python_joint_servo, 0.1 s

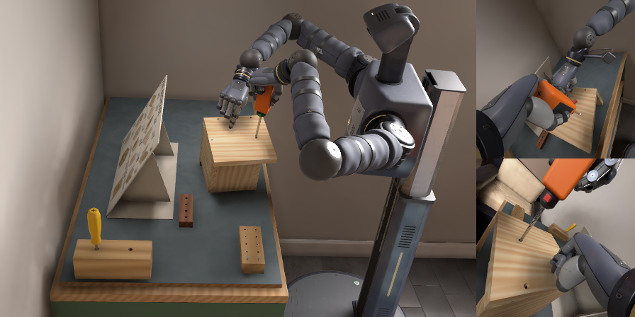R joints 104 45 -101 113 105 -29 -15, 490 -11 212, 19 29 -94, 21 92 32, 0, tips 21 44 80, 17 51 125, 7 43 74, -10 40 66, -22 39 59. L joints 111 49 -72 128 91 -70 54, 403 54 344, 5 -22 -97, -81 57 -17, 35, tips 25 -21 123, 22 -73 125, 6 -68 124, -10 -43 56, -22 -42 51. Torso joints 691. Base. Camera 466 1508 1093, 0 -83 -55, -100 -5 8
right.servo_j([1.819, 0.789, -1.761, 1.980, 1.836, -0.513, -0.262])
right.gripper.move(0.000)
right.move_thumb(0.021, 0.044, 0.080)
right.move_index(0.017, 0.051, 0.125)
right.move_middle(0.007, 0.043, 0.074)
right.move_ring(-0.010, 0.040, 0.066)
right.move_little(-0.022, 0.039, 0.059)
left.servo_j([1.936, 0.849, -1.264, 2.228, 1.594, -1.221, 0.947])
left.gripper.move(0.035)
left.move_thumb(0.025, -0.021, 0.123)
left.move_index(0.022, -0.073, 0.125)
left.move_middle(0.006, -0.068, 0.124)
left.move_ring(-0.010, -0.043, 0.056)
left.move_little(-0.022, -0.042, 0.051)
torso.move(0.691)
base.move(0.000, 0.000, 0.000)

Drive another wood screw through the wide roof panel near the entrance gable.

right.servo_j([1.802, 0.784, -1.765, 1.967, 1.845, -0.520, -0.282])
right.move_thumb(0.021, 0.045, 0.080)
right.move_index(0.017, 0.052, 0.125)
left.servo_j([1.908, 0.840, -1.286, 2.230, 1.579, -1.208, 0.931])
left.gripper.move(0.020)
left.move_thumb(0.018, -0.054, 0.112)
left.move_index(0.022, -0.053, 0.120)
left.move_middle(0.006, -0.055, 0.119)
left.move_ring(-0.011, -0.042, 0.056)
torso.move(0.690)
